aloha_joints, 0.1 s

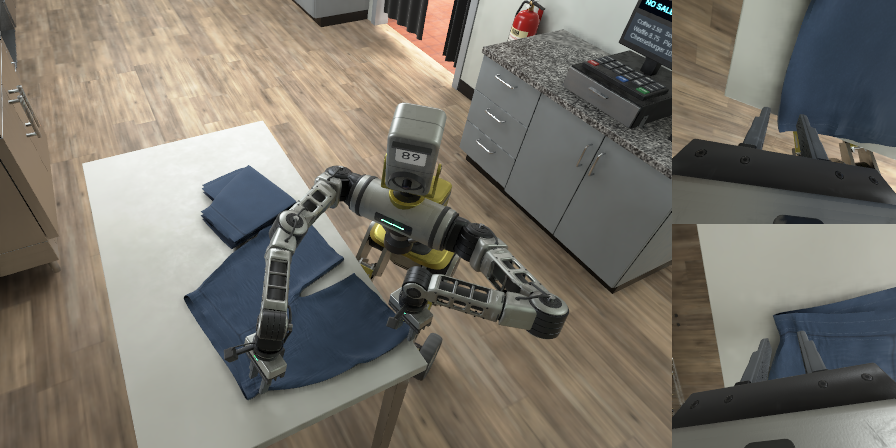R joints 103 -2 -111 34 -78 81 -125, 642 -75 849, 24 -10 -97, -36 -93 0, 38. L joints 111 51 -97 131 -74 88 -122, 315 161 844, 0 0 -100, -36 -93 0, 38. Torso joints 233. Base. Camera 1005 334 1937, -60 -35 -72, -53 85 3
[1.930, 0.884, -1.695, 2.283, -1.297, 1.543, -2.131, 0.34, 1.793, -0.027, -1.930, 0.590, -1.359, 1.412, -2.181, 0.34, 0.233, 0.000, 0.000, 0.000]

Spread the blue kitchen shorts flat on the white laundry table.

[1.905, 0.888, -1.709, 2.300, -1.331, 1.525, -2.121, 0.34, 1.766, -0.033, -1.935, 0.567, -1.367, 1.392, -2.193, 0.34, 0.233, 0.000, 0.000, 0.000]
